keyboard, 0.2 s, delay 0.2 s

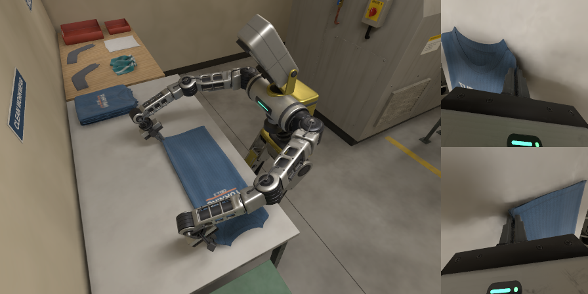R -332 940 989, 37 91 18, 81 -41 42, 5. L -42 940 432, 36 91 19, -81 41 -42, 4. Base. Camera 973, -1 71 70, 100 1 0

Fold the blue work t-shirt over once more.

R> z2 L> s1
